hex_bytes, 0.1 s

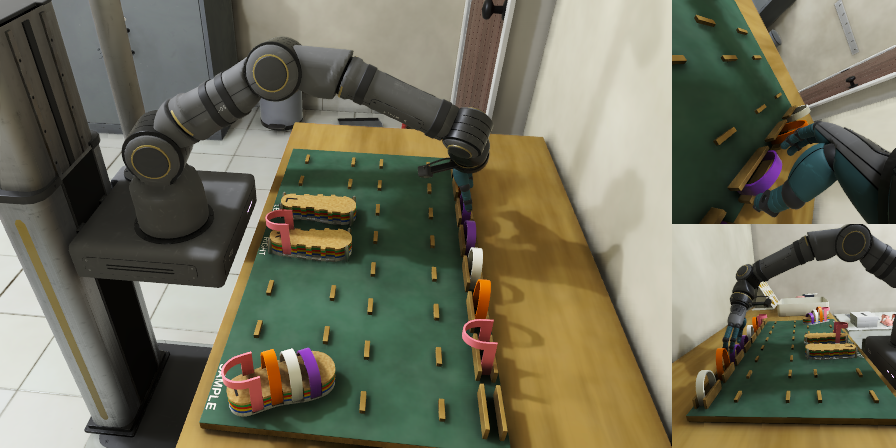R 256 578 850, 26 97 -3, 11 0 99, 64, tips 13 1 104, 17 78 105, 3 78 105. Base. Camera 650, 1 61 79, 100 -1 0

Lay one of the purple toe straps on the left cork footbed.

80A80981B800800800374800800800800800800800800800800800800
